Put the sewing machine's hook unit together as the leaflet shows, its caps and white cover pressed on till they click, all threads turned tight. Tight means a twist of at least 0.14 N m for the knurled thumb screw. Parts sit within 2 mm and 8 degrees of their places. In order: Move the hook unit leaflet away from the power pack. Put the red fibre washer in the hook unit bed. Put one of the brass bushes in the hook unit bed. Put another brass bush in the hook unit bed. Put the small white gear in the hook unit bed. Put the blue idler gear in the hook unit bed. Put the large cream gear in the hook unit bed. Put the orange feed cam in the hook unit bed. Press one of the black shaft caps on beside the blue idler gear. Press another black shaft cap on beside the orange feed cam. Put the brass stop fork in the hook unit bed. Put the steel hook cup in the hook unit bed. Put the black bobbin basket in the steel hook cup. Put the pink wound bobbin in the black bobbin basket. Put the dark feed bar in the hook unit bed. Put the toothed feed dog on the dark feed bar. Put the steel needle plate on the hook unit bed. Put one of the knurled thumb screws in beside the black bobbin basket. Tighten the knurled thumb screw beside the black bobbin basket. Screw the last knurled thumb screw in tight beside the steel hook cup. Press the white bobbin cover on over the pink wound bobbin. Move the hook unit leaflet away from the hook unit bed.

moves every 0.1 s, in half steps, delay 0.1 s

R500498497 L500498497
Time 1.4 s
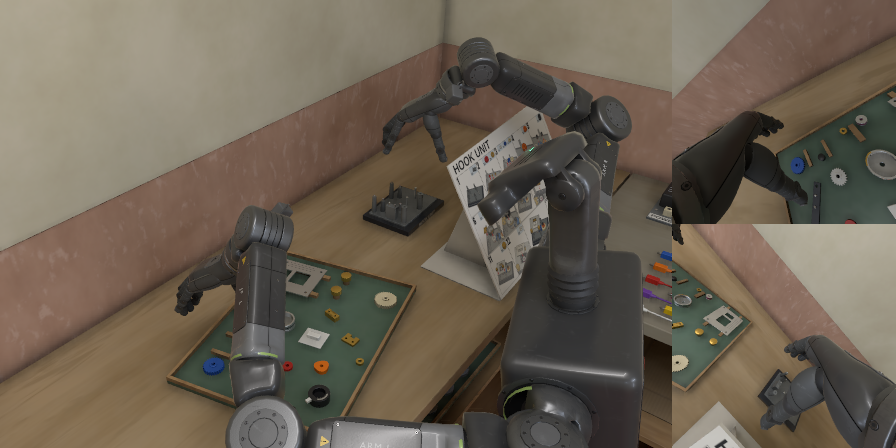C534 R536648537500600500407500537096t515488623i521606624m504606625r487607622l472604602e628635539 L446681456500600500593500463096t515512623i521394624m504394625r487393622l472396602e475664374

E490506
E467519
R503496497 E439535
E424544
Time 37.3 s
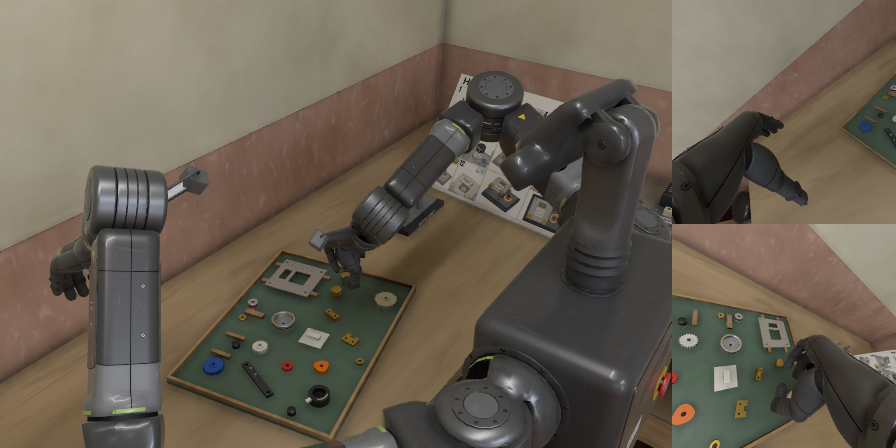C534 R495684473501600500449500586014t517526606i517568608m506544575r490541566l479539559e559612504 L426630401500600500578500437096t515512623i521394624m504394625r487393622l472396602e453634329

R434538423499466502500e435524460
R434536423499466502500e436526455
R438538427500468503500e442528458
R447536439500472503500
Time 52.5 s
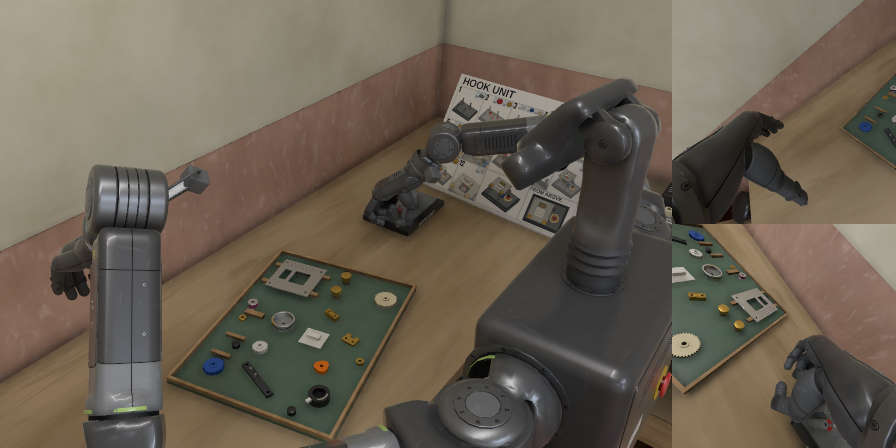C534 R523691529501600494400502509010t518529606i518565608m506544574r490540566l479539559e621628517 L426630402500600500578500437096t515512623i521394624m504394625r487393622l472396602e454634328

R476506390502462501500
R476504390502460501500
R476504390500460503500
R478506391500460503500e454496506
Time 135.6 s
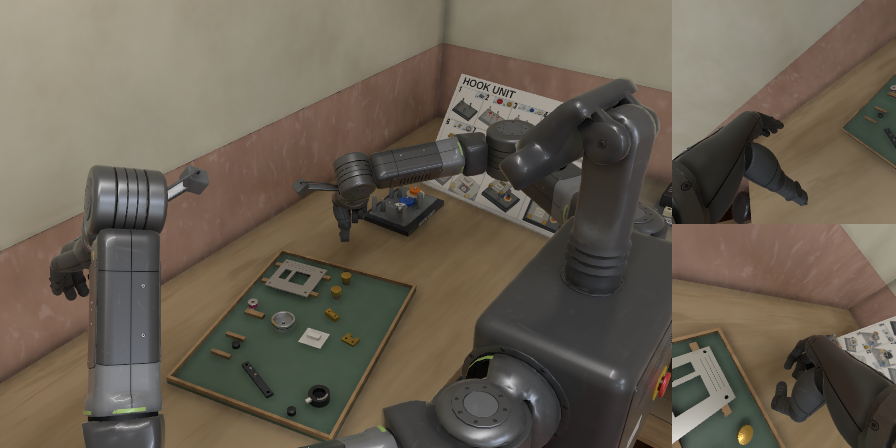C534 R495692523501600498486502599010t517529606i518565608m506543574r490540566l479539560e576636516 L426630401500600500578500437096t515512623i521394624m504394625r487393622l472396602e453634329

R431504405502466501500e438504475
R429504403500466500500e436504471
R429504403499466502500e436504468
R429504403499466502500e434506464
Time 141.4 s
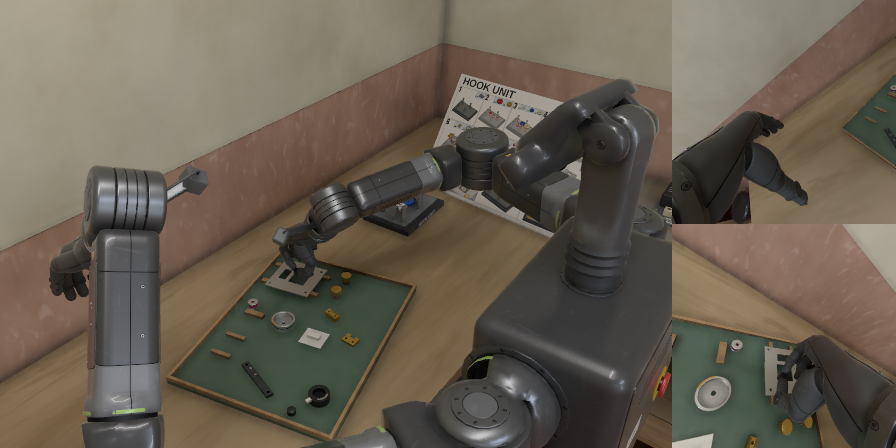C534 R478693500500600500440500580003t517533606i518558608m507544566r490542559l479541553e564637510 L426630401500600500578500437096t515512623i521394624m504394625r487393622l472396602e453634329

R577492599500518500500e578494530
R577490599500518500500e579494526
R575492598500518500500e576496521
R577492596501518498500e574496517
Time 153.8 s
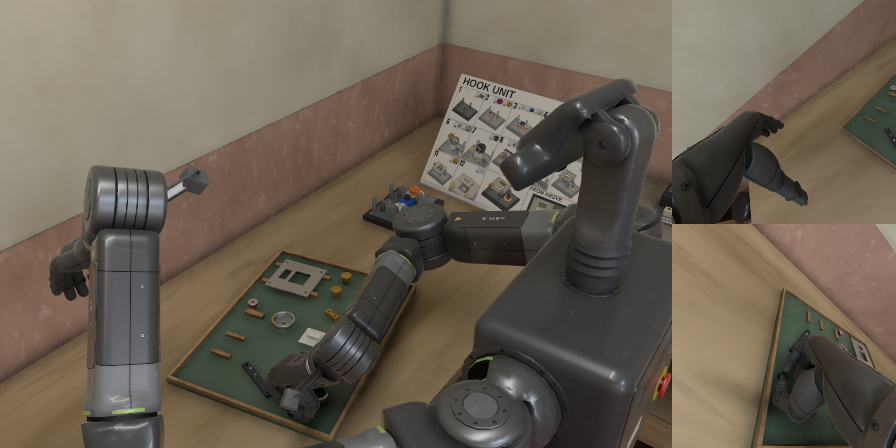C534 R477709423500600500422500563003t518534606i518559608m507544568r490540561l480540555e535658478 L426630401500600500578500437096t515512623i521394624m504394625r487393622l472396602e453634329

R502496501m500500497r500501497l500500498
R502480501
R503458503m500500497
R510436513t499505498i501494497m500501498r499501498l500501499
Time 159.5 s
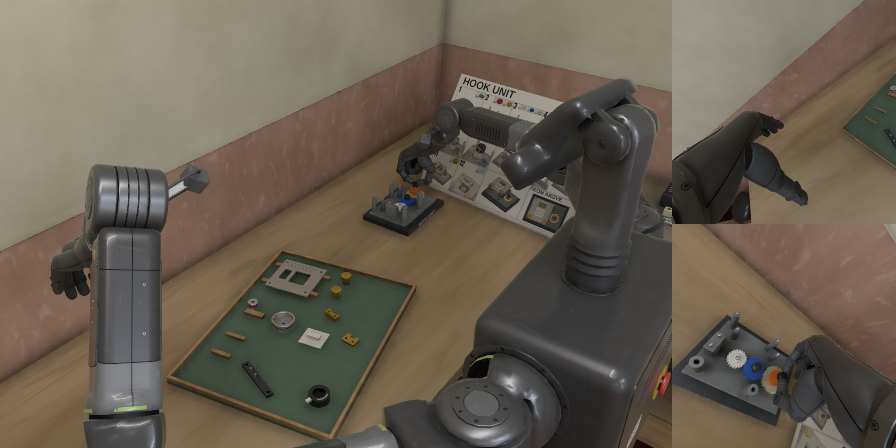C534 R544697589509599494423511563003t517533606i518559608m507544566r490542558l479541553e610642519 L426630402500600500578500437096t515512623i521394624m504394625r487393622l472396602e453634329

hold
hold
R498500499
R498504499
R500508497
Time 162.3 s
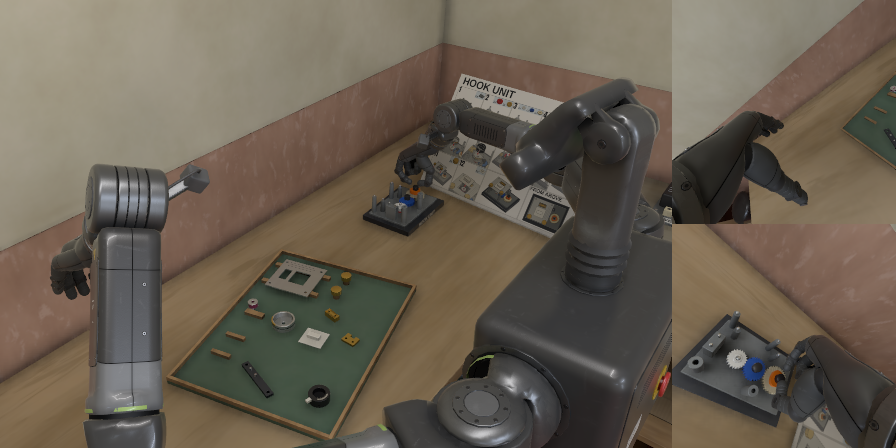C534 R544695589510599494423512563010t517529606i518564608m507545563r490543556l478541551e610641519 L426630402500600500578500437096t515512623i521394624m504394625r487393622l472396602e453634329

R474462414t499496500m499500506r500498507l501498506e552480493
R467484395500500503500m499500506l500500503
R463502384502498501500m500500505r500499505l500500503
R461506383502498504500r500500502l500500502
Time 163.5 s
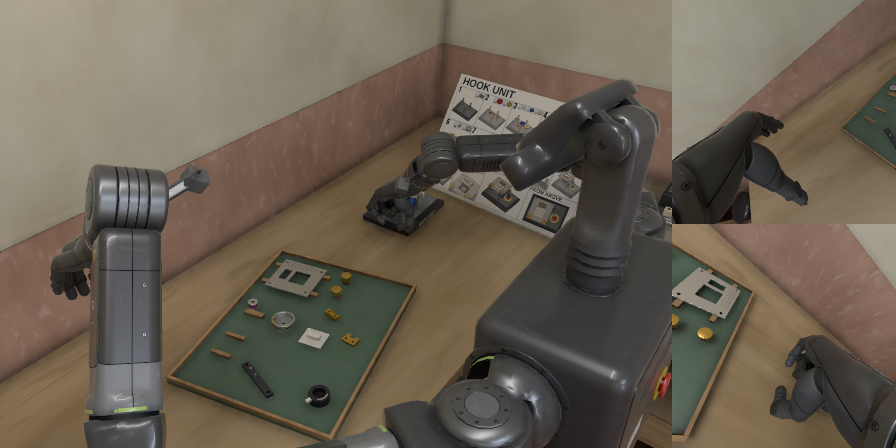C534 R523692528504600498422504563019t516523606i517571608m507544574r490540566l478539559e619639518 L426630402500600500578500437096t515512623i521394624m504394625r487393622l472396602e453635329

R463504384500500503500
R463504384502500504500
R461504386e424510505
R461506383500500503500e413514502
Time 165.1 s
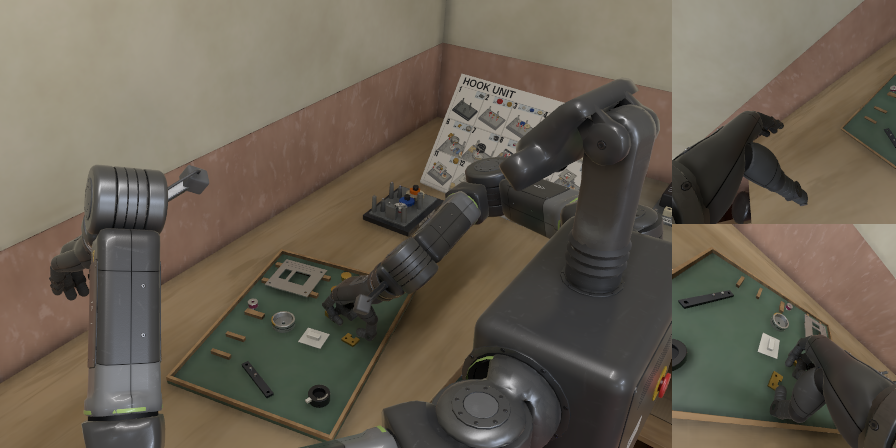C534 R501702465498600501422498562019t516523606i517571608m507544574r490540566l478539559e571653511 L426630401500600500578500437096t515512623i521394624m504394625r487393622l472396602e453634329

hold
R503498500
R504498501
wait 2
R504500501
hold
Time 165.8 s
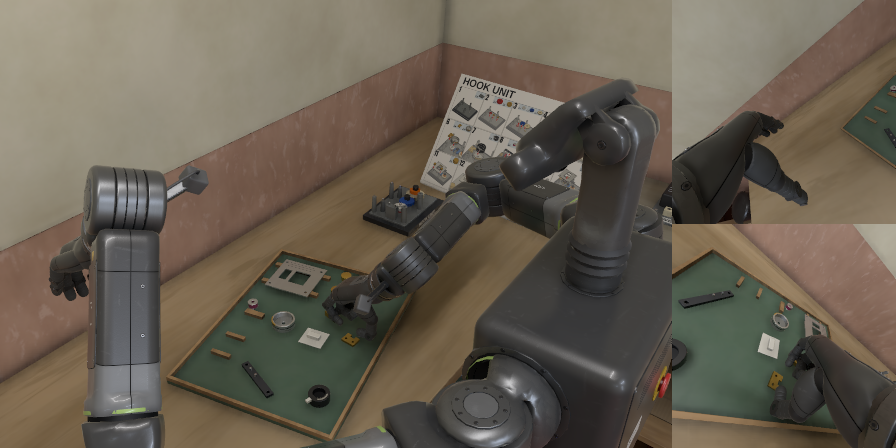C534 R501702465498600501422498562019t516523606i517571608m507544574r490540566l478539559e571653512 L426630401500600500578500437096t515512623i521394624m504394625r487393622l472396602e453634329

hold
R502510501
R502522501e498504496
R502528501503502500500
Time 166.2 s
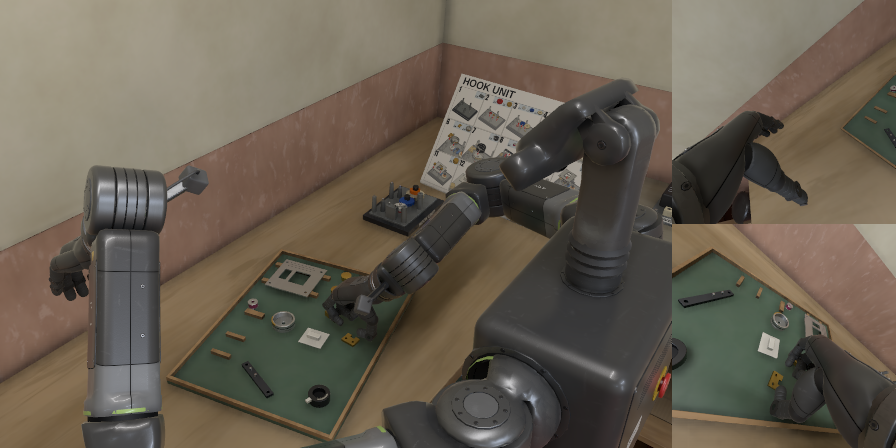C534 R501704465498600501422498562019t516523606i517571608m507544574r490540566l478539559e572654511 L426630401500600500578500437096t515512623i521394624m504394625r487393622l472396602e453634329

R502524501
R503522500
R503518500
R503510500
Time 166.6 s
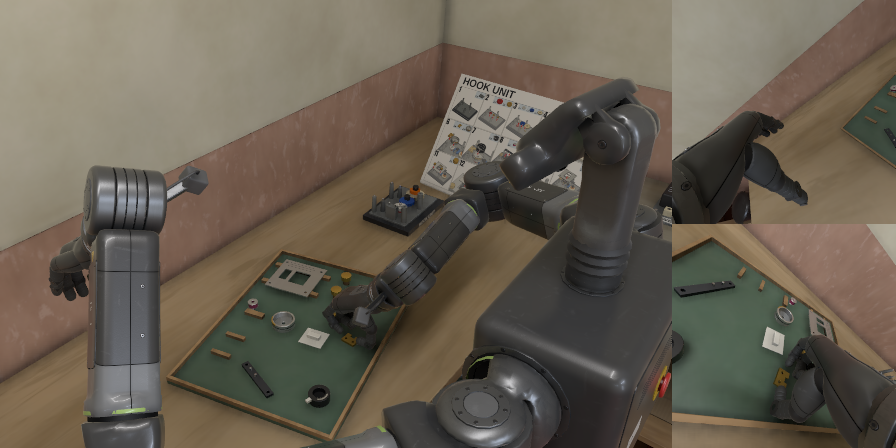C534 R501709465498600502422497563019t516523606i517571608m507544574r490540566l478539559e571656511 L426630401500600500578500437096t515512623i521394624m504394625r487393622l472396602e453634329

hold
hold
Rt501503500i500497500
Rt501505500i500495500
Ri501495500
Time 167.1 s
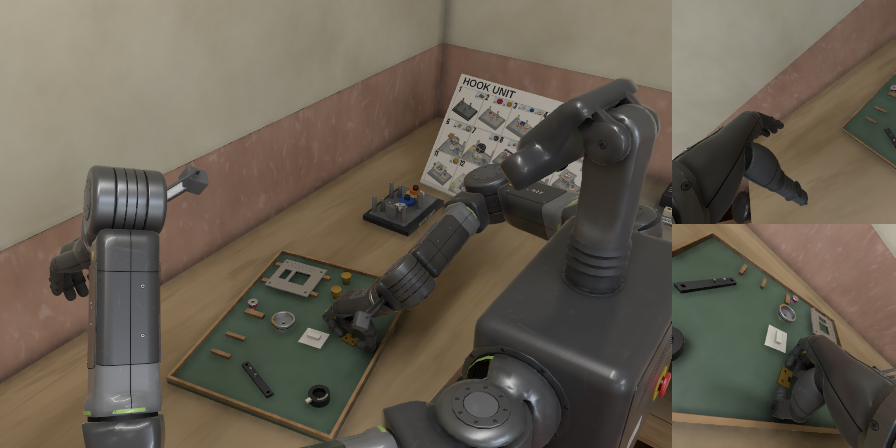C534 R501710465498600502422497563017t517524606i517569608m507544574r490540566l478539559e571656511 L426630401500600500578500437096t515512623i521394624m504394625r487393622l472396602e453634329

Ri500495500
Rt500498500i500499500
Rt500500499i501497498m500499499r500500499l501500499
Rt500502499i501497498m500500497r500500497l501500497
Rt500504499i500496499m500500497
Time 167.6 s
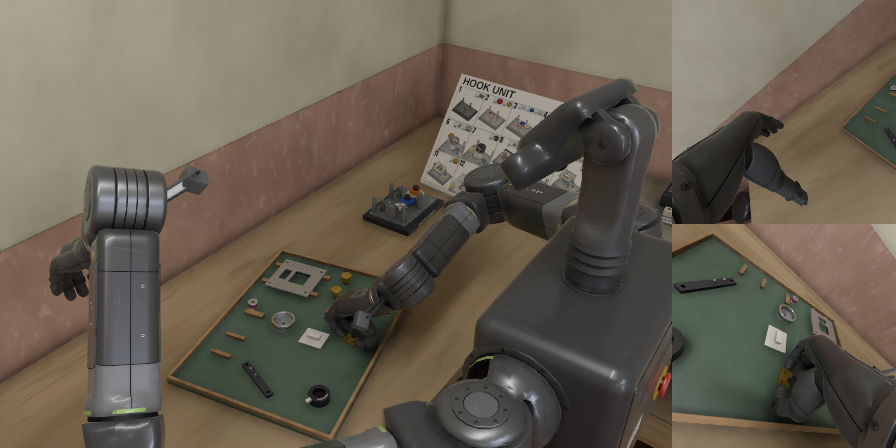C534 R501710465498600502422497563013t517526606i518565607m507544573r490540565l479539559e571656511 L426630401500600500578500437096t515512623i521394624m504394625r487393622l472396602e453634329

Rt500504499i500496499m500500497r500500497l500500497
Rt500505498i500495498m500500497r500500497
Rt500506498i501494498m500500497l500500498
Rm500500497r500500497l500501498
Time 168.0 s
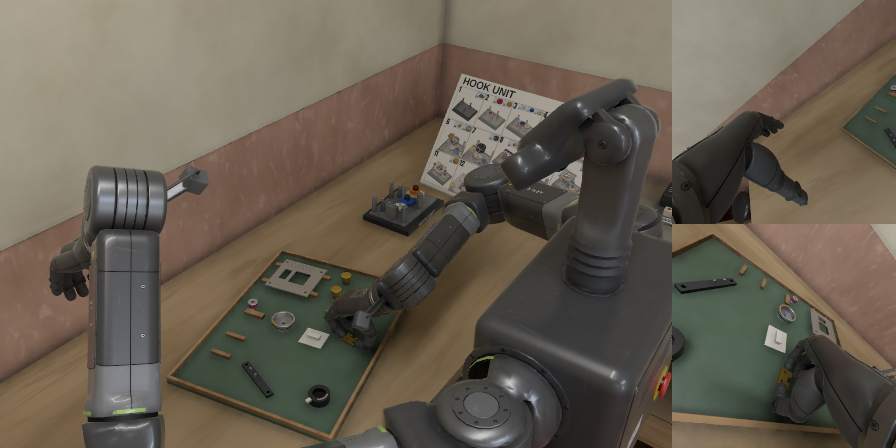C534 R501710465498600502422497563013t517527607i517566608m507544569r491540561l479540555e571656511 L426630401500600500578500437096t515512623i521394624m504394625r487393622l472396602e453634329

R502488501
R503468500t500505498m500500497r500501497l500501498
R504444508
R509426520
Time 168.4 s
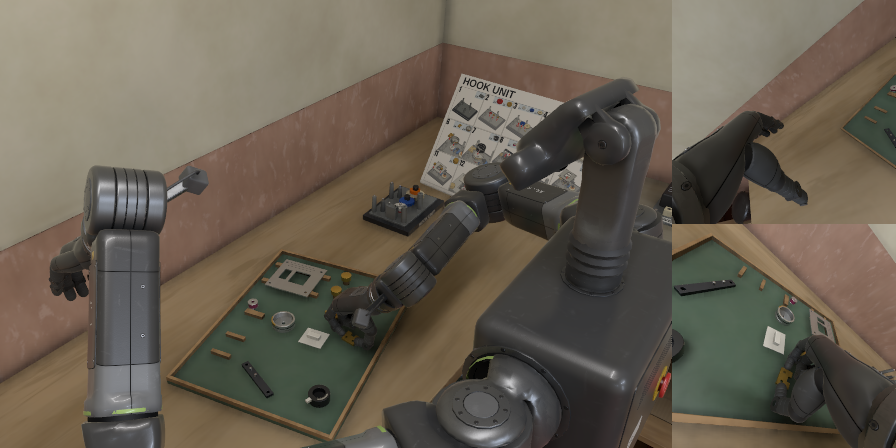C534 R501708465498600502422497563012t517527607i517565608m507544566r491540559l479541553e571655511 L426630401500600500578500437096t515512623i521394624m504394625r487393622l472396602e453634329

R515428548m500501498r499501498l500501498e541450528
R525450580500498500500
R531476605498498499500
R533486617r500502499
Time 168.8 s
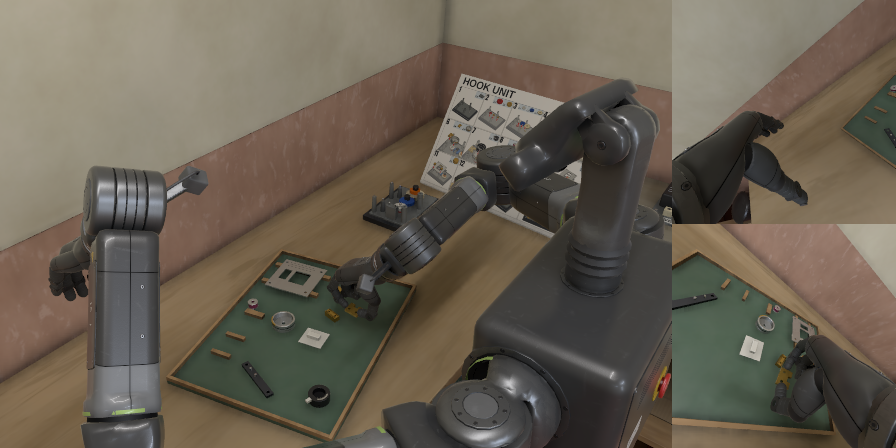C534 R504696473498600502422497563013t517527607i517565608m507545563r490541556l478542551e578647515 L426630401500600500578500437096t515512623i521394624m504394625r487393622l472396602e453634329

R532488619
R532488619500498500500e602476511
R533488617e594476505
R533488617500498500500e587476501
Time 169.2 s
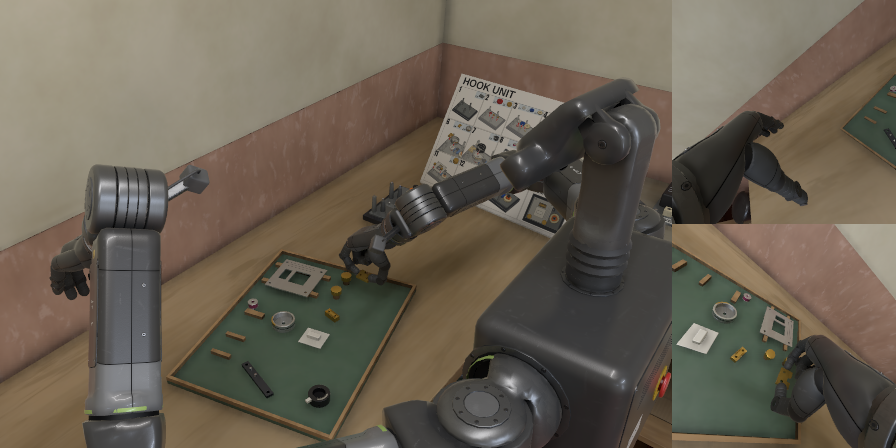C534 R510693499499600501421498562013t517527607i517565608m507545563r490543555l478542551e604642519 L426630401500600500578500437096t515512623i521394624m504394625r487393622l472396602e453634329

R533490615
R532490616500498500500
R532488616
R532488616500498500500
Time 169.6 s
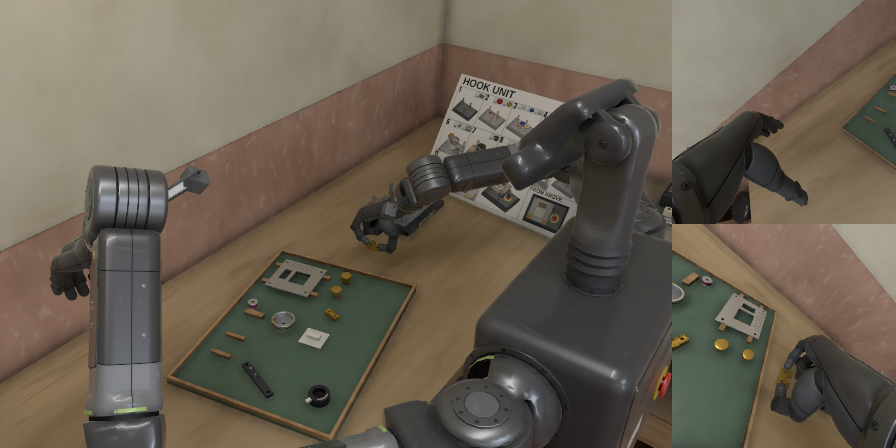C534 R516692522499600501420499561013t517527607i517565608m507545563r490543555l478542551e616640519 L426630401500600500578500437096t515512623i521394624m504394625r487393622l472396602e453634329

R533488615
R531490613498498499500
R532490616
R530490615500498500500
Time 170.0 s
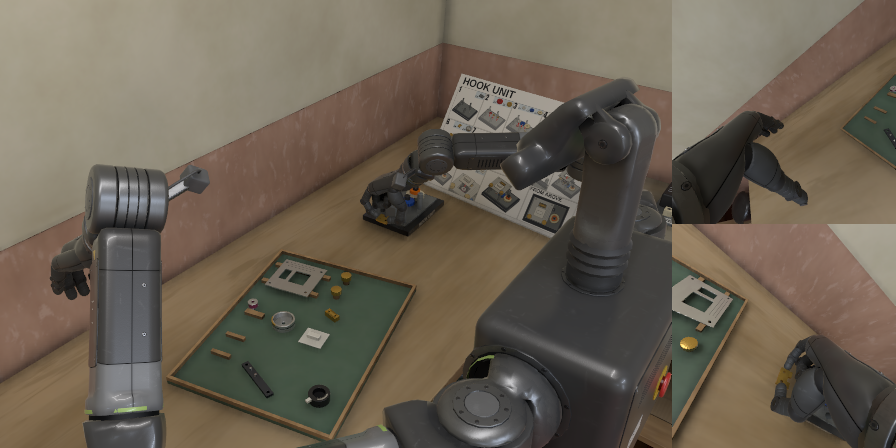C534 R522690545500600500420500560013t517527607i517565608m507545563r490543555l478542551e620639518 L426630402500600500578500437096t515512623i521394624m504394625r487393622l472396602e453634329

R531494605e493496502
R526504588e490494502
R518516564e487502503
R511530534
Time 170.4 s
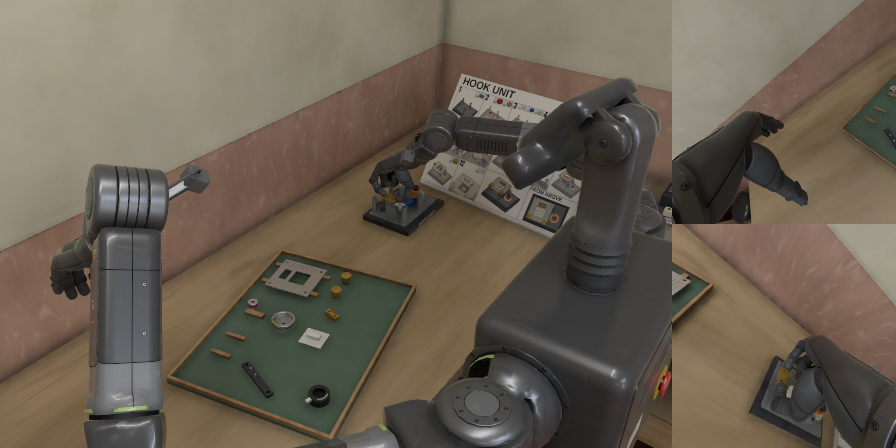C534 R528690565500600500419500559013t517527607i517565608m507545563r490543555l478542551e618639518 L426630402500600500578500437096t515512623i521394624m504394625r487393622l472396602e453634329

R506528512
R502516501
R501502498
hold
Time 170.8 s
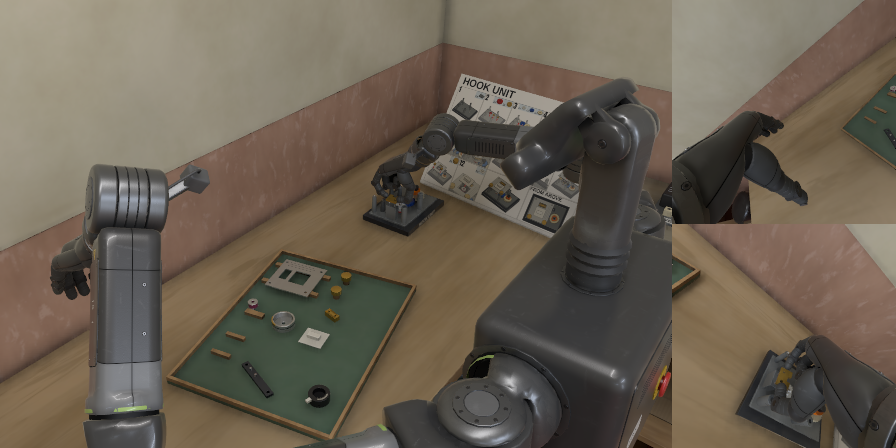C534 R528695568500600500419500559013t517527607i517565608m507545563r490543555l478542551e618640518 L426630402500600500578500437096t515512623i521394624m504394625r487393622l472396602e453634329

hold
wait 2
R500496497
R498496496
hold
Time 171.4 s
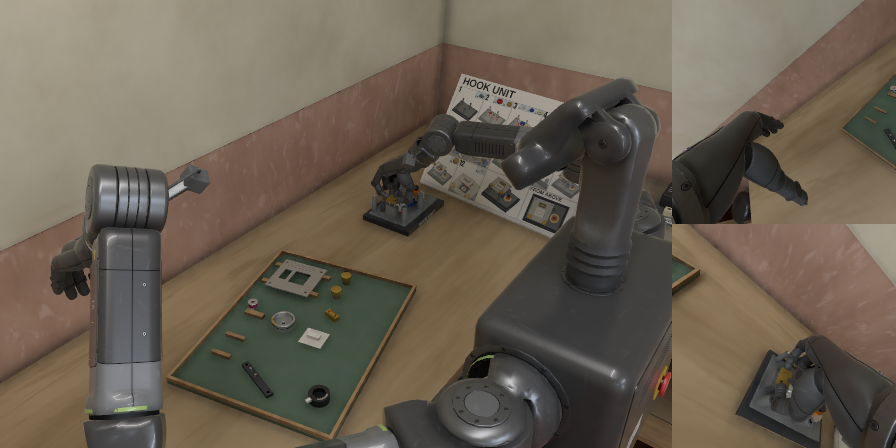C534 R528695568500600500419500559013t517527607i517565608m507545563r490543555l478542551e618640518 L426630402500600500578500437096t515512623i521394624m504394625r487393622l472396602e453634329

hold
hold
R504496498492498506500
R506496499483496515500
R506498502479496519500
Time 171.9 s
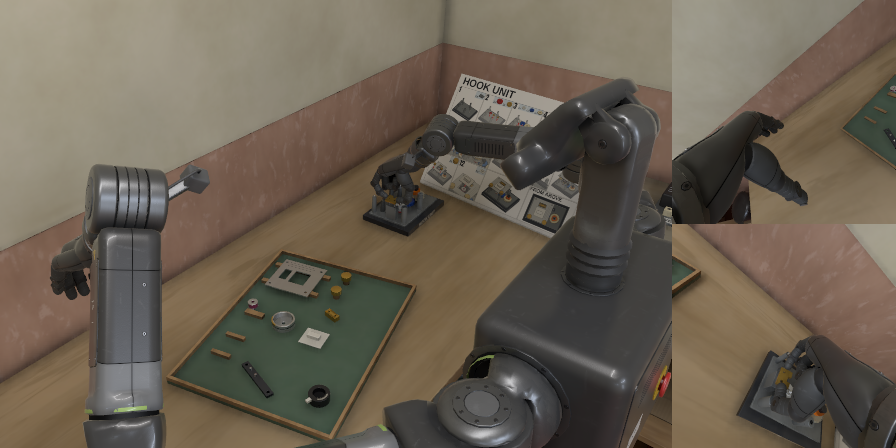C534 R528695567497600497419500558013t517527607i517565608m507545563r490543555l478542551e618641518 L426630402500600500578500437096t515512623i521394624m504394625r487393622l472396602e453634329

R504498501482498519500
R503498500488500511500
hold
hold
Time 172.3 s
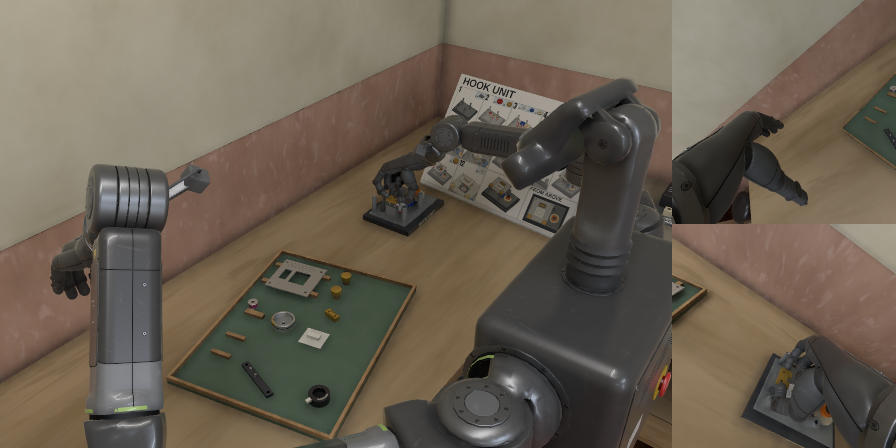C534 R528695567488598486418498558013t517527607i517565608m507545563r490543555l478542551e619642518 L426630402500600500578500437096t515512623i521394624m504394625r487393622l472396602e453634329

hold
hold
R501500498
R503502497
R501506496
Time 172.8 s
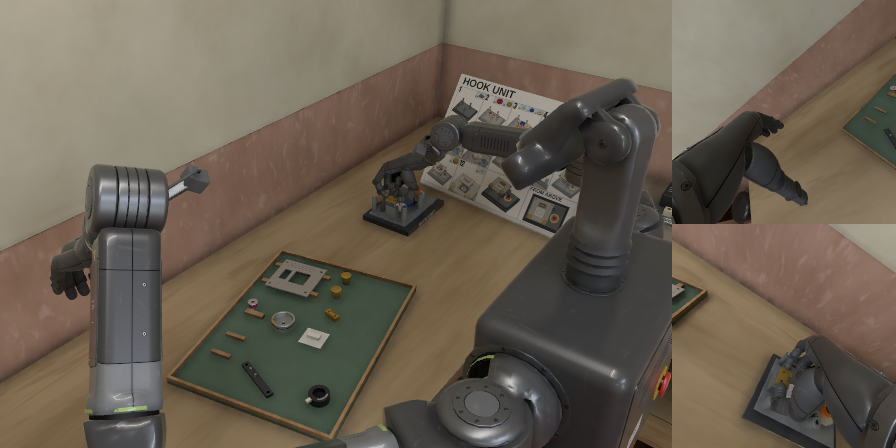C534 R528695567488598486418498558013t517527607i517565608m507545563r490543555l478542551e619642518 L426630402500600500578500437096t515512623i521394624m504394625r487393622l472396602e453634329

R501508496
hold
R501502498
Rt500503499i500497499
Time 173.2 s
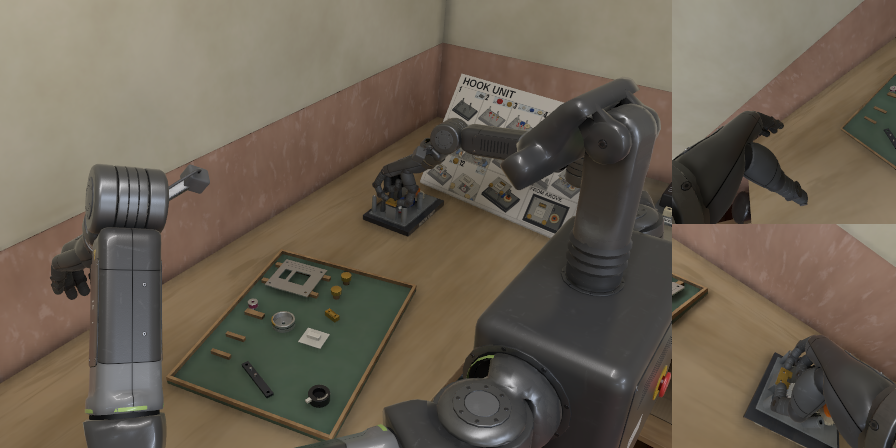C534 R528697567488598486418498558013t517527607i517565608m507545563r490543555l478542551e619643518 L426630402500600500578500437096t515512623i521394624m504394625r487393622l472396602e453634329

Rt500499500i500499500
Ri500501500
Rt500498500i500502500
Rt500497501i500503500
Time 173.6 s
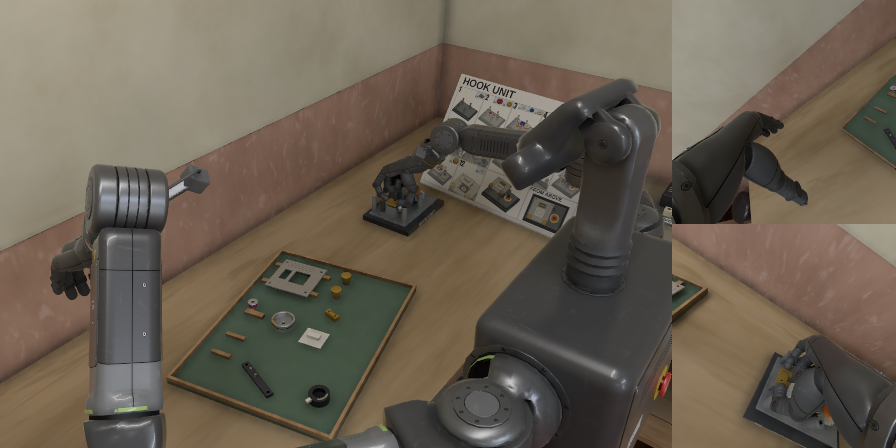C534 R528697567488598486418498558013t517527606i517566608m507545563r490543555l478542551e619643518 L426630402500600500578500437096t515512623i521394624m504394625r487393622l472396602e453634329

hold
hold
Rt499497501
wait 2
R503480497
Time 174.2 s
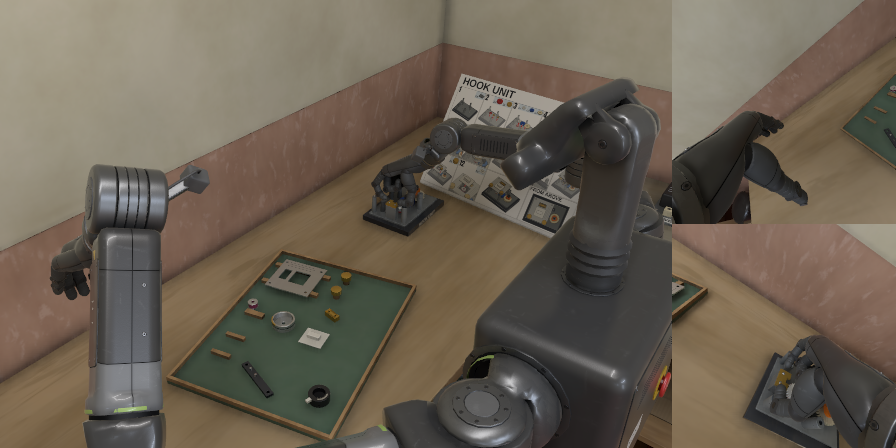C534 R528697567488598486418498558017t517525607i517569609m507545563r490543555l478542551e619643518 L426630402500600500578500437096t515512623i521394624m504394625r487393622l472396602e453634329

R501462493t499494500i499503499
R484452472500502500500t498490500i499509499m500499505r500498504l500498504
R464460443501502498500t499493500m500498507l500499503
R446478417503502497500t500497500m500498507r500498507l501498506e486484504
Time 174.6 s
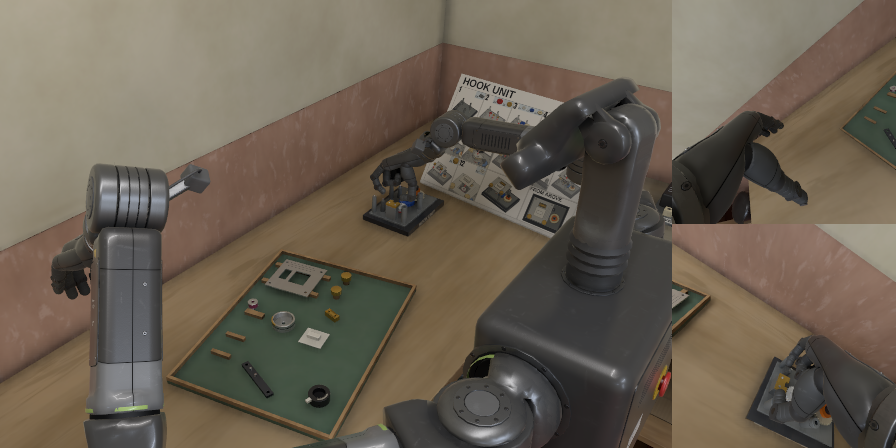C534 R525690562488598486419498558029t515516607i516576608m507543567r490541559l478540553e620641518 L426630402500600500578500437096t515512623i521394624m504394625r487393622l472396602e453634329

R438494405504502495500m500500506r500500504l501500503
R437504400504502495500r500500502l500500503
R437506400505502497500m500501503r500500502l500500502
R439506401505502497500
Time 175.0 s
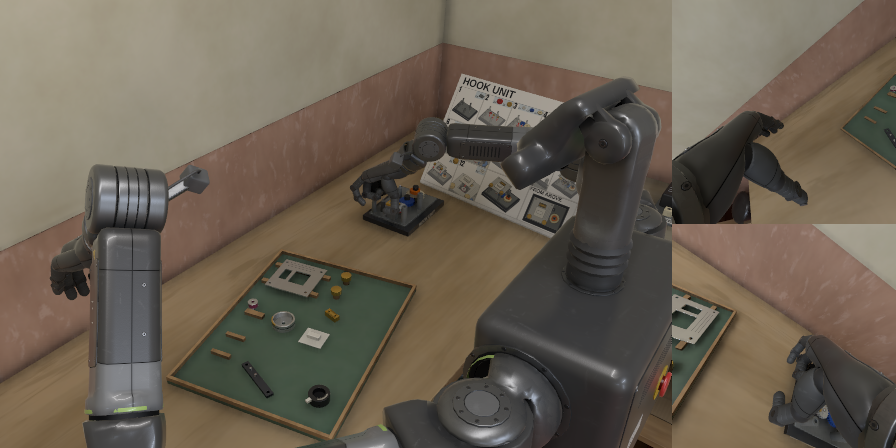C534 R513690544491599490420499560030t516516607i516578608m507543573r490541563l478540558e615640519 L426630402500600500578500437096t515512623i521394624m504394625r487393622l472396602e453634329

R437506400504502495500r500500502
R437506400504502495500r500500502l500500501e437500505
R436506399
R436504401503502497500
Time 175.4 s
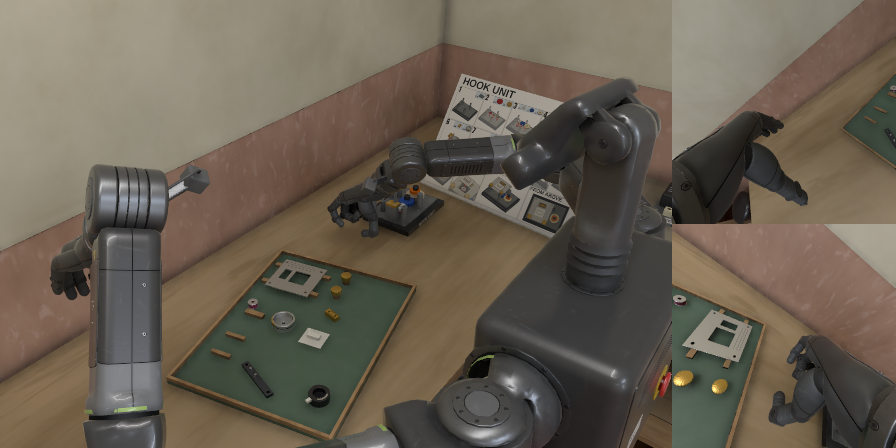C534 R502692527493599492420499561030t516516607i516578608m507544574r490541565l478540559e606641520 L426630402500600500578500437096t515512623i521394624m504394625r487393622l472396602e453634329

R437504400504502495500l501499501
R439506401505502497500
R437506400505502497500e407504484
R437506403504502495500e401500476
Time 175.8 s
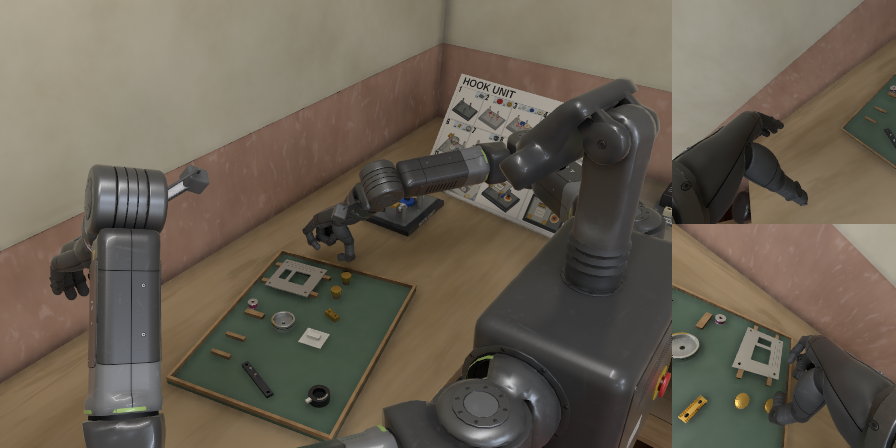C534 R488693506496600495421500562030t516516607i516578608m507544574r490541566l479539560e585642518 L426630401500600500578500437096t515512623i521394624m504394625r487393622l472396602e453634329

R436504401504502495500e394498468
R439508401504502495500
R441508405505502497500
R449512417
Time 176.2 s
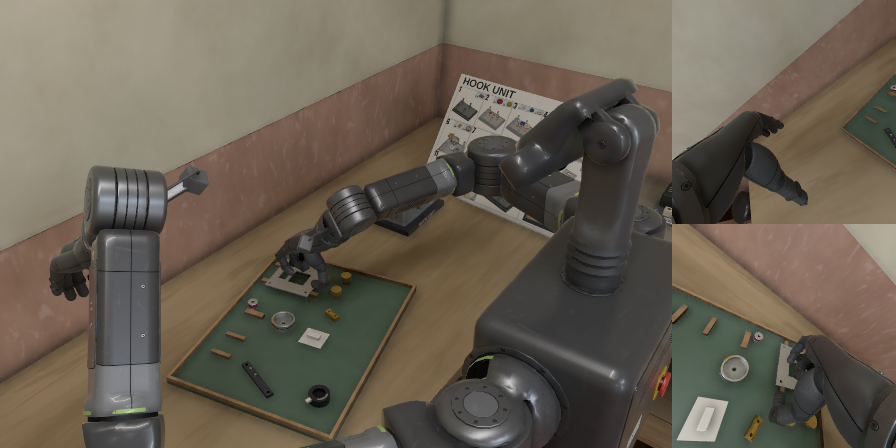C534 R476695487499600498422501563030t516516607i516578608m507544574r490541566l479539560e566643511 L426630401500600500578500437096t515512623i521394624m504394625r487393622l472396602e453634329

R458520432504500498500
R476530457501500498500e459514472
R491534480e481514485
R501524496e494510495
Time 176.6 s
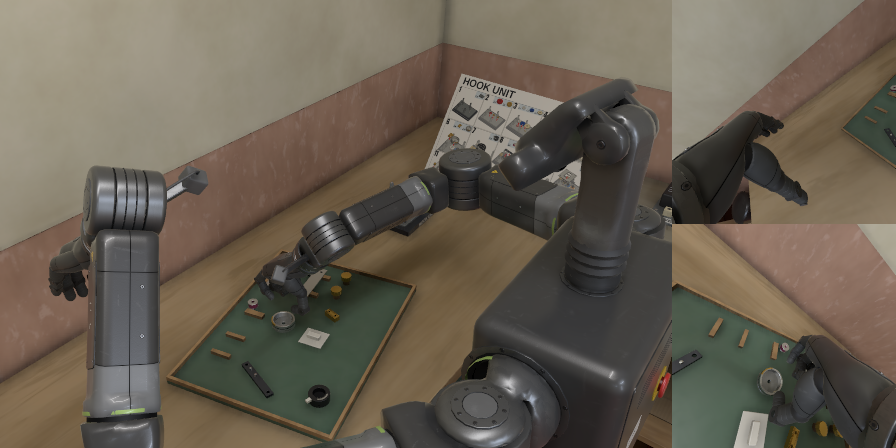C534 R469700477501600500422501563030t516516607i516578608m507544574r490541566l479539560e556646505 L426630401500600500578500437096t515512623i521394624m504394625r487393622l472396602e453634329

hold
hold
hold
hold
